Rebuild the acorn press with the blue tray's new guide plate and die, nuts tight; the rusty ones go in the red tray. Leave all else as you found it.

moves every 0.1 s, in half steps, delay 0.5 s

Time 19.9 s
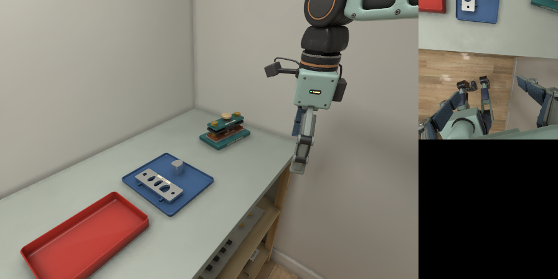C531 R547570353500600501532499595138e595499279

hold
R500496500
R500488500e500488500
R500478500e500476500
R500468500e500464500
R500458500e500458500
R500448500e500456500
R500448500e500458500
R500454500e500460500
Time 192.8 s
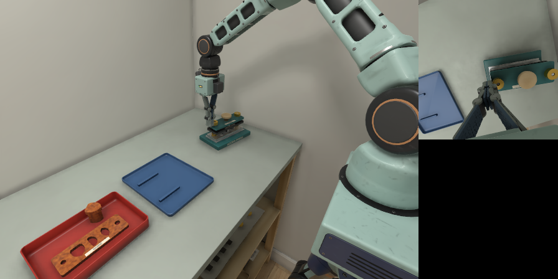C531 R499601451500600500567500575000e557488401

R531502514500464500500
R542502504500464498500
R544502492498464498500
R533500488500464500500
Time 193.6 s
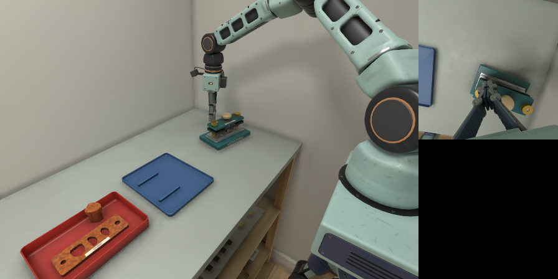C531 R504601461500600500518500598000e563493407

R494500466498464500500
R486500467498464500500
R472500470498464502500
R461500478498462502500
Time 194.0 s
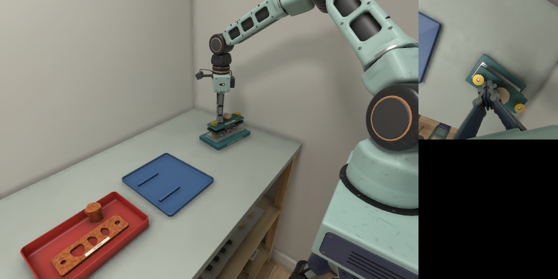C531 R510601459500600501491499600000e569491407

R465500488498464502500
R464500494500464502500
R466500508500464502500
R465500520502464502500
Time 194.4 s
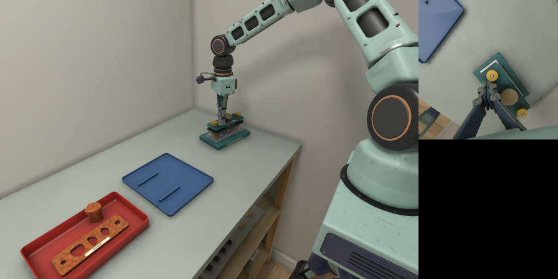C531 R511601452501600501465500594000e572488405

R485500519502478500500
R498500506
hold
hold
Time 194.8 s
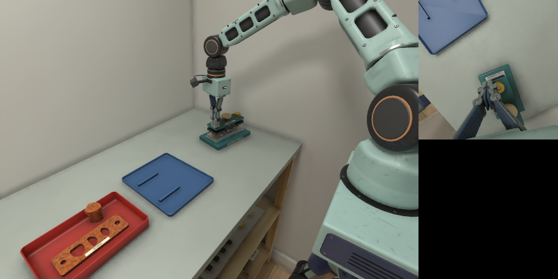C531 R504601448501600499441501581000e569490406

R496500498
R492500494500502500538
hold
hold
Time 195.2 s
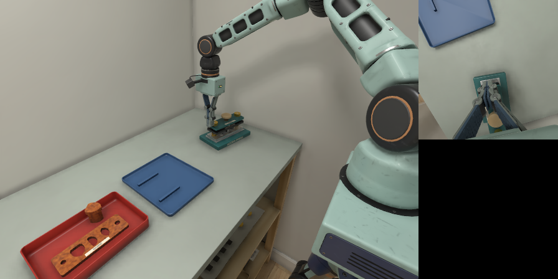C531 R500601450500600500428500569000e567493408

hold
hold
hold
R502500502
R509500511
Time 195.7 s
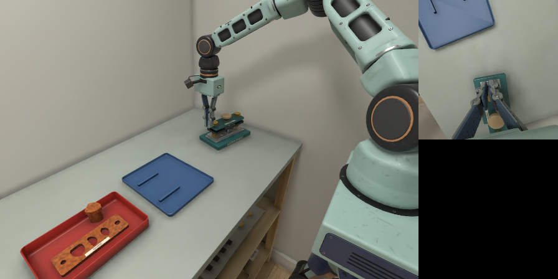C531 R499601449500600500428500570010e566493408

R519500521e518508507
R523500523
R521500519
R511500511
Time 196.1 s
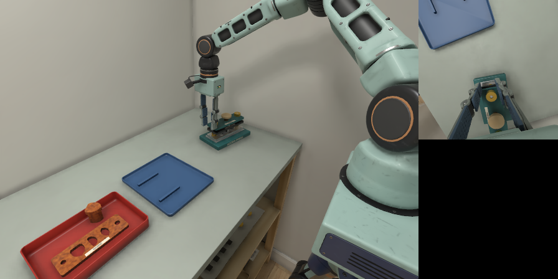C531 R499601449500600500429500570038e567493408

R506502506
hold
R500500500
R498500500500500500462
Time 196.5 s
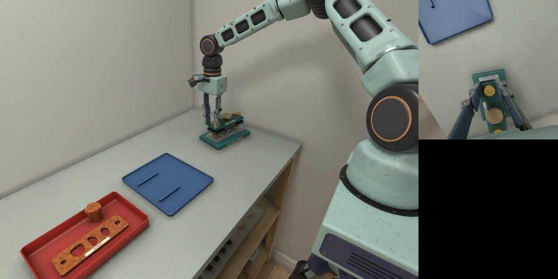C531 R502601453500600500429500570038e569494409

hold
R500500500
hold
hold
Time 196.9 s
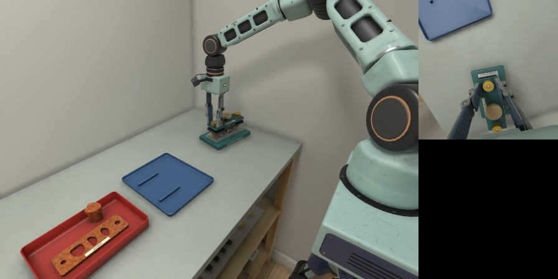C531 R504601455500600500429500570038e570495409

hold
hold
hold
R500500500500540500500
